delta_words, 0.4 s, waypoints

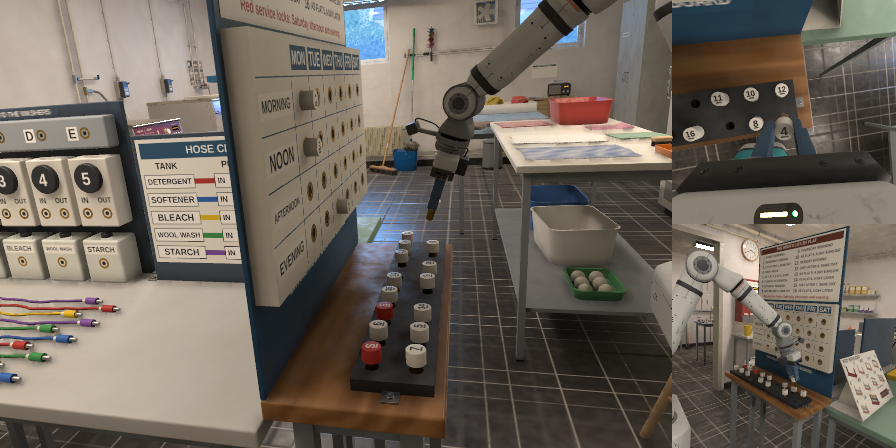R 197 270 1038, -24 95 20, 29 -12 95, 25. Camera 1249, -2 28 96, 100 7 0

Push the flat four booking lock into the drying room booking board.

R left 24 up 84 near 24 tipaway 12 tipleft 25 close 25
